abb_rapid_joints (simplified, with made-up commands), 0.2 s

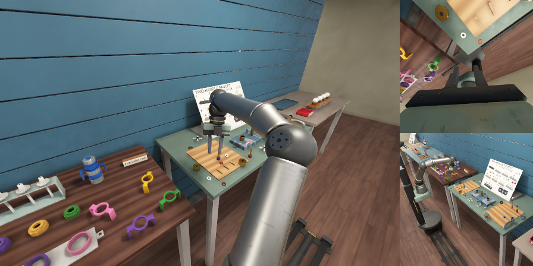R joints -98 -39 -110 79 -26 102 22, 404 -305 191, -21 24 -95, -60 -79 -7, 34. Torso joints 378. Base. Camera 4 94 595, 68 -54 -49, -62 -79 0
MoveAbsJ [-97.6,-38.8,-110.5,78.9,-25.6,101.6,22.0], v10, fine, tool0;
g_MoveTo 33.8;
Set_torso [377.6];
Set_base [0.0,0.0,0.0];

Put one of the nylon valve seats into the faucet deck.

MoveAbsJ [-102.3,-42.9,-115.2,78.7,-25.3,100.3,31.3], v300, fine, tool0;
